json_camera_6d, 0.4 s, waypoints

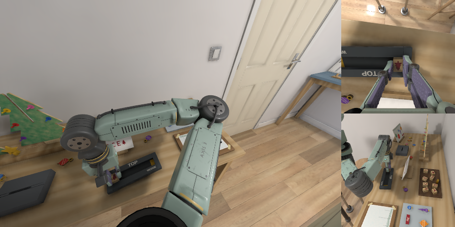R -216 238 433, 0 78 63, -89 28 -35, 21. Base. Camera 495, 0 -78 -63
{"arm": {"position": [-0.216, 0.238, 0.433], "rotation": [0.453, 0.558, -0.695, -0.892, 0.284, -0.353], "gripper": 0.021}, "base": [0.000, 0.000, 0.000]}

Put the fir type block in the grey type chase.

{"arm": {"position": [-0.217, 0.239, 0.434], "rotation": [0.453, 0.560, -0.694, -0.892, 0.281, -0.356], "gripper": 0.036}, "base": [0.000, 0.000, 0.000]}
